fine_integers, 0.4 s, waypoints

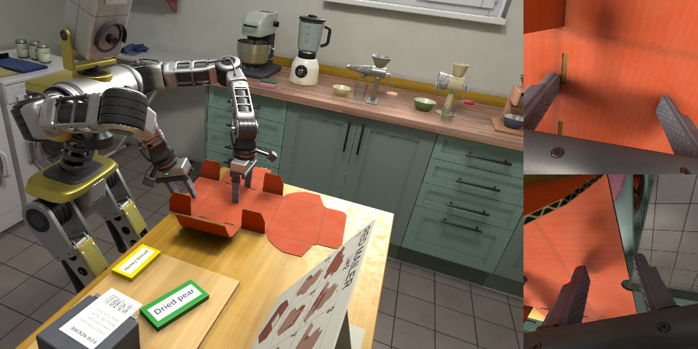R 323 3 13, 33 30 -90, -94 -1 -34, 46. L 474 93 15, 2 0 -100, -3 -100 0, 100. Base. Camera 773 -940 648, -20 86 -47, 96 28 10
32289,325,1275,-19551,18438,-486,4611,47374,9300,1483,31406,-454,299,9984,0,0,0

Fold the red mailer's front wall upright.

33602,342,1915,-19515,18419,-412,4611,46763,9458,-4,31416,-461,-26,9989,1,1,-3
